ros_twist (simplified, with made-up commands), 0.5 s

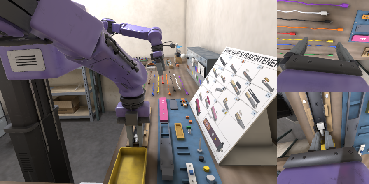R 353 -190 30, 0 0 -100, 100 -3 0, 18. L 456 386 121, 16 -2 -99, -15 -99 0, 94. Base. Camera 423 -661 348, -10 94 -32, 99 9 -7

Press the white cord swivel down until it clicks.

right_twist: {linear: {x: 0.000, y: 0.005, z: 0.032}, angular: {x: 0.00, y: 0.00, z: 0.00}}
right_gripper: {position: 0.014}
left_twist: {linear: {x: 0.000, y: 0.000, z: 0.000}, angular: {x: 0.00, y: 0.00, z: 0.00}}
left_gripper: {position: 0.094}
cmd_vel: {linear: {x: 0.000, y: 0.000}, angular: {z: 0.000}}
